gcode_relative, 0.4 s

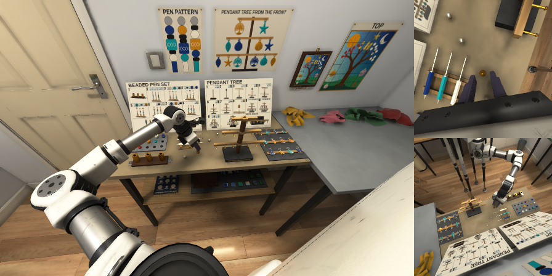R 718 -205 55, 5 -37 -93, -99 -15 1, 31. Base. Camera 246 -37 543, 68 -33 -66, -44 -90 0

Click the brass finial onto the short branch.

G91 G1 X3.0 Y-9.4 Z-28.0
